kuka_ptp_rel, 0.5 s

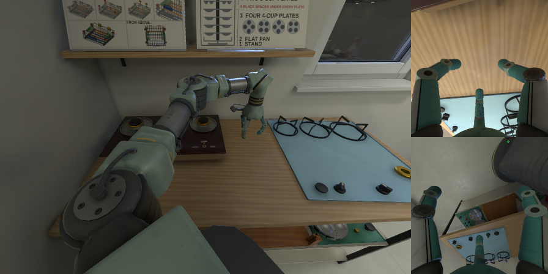R joints 122 65 -89 120 -115 140 97, 343 -315 305, 0 -1 -100, 0 100 -1, 142, tips 0 -82 147, 71 41 147, -71 41 147. L joints 94 42 -96 62 -120 107 57, 600 381 110, 0 -1 -100, 31 95 -1, 77, tips 0 47 147, 40 -23 146, -41 -24 146. Torso joints 374. Base. Head 51 40. Camera 72 74 558, 49 59 -65, 77 -64 0

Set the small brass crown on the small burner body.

R: PTP_REL {A1 0.50, A2 -0.17, A3 0.98, A4 1.50, A5 0.78, A6 0.44, A7 1.64}
L: PTP_REL {A1 0.28, A2 1.78, A3 0.25, A4 2.68, A5 -0.31, A6 -0.28, A7 1.07}
L: GRIP(78.1)
SET_base({forward 91.9, left -78.7, turn_left -8.97})
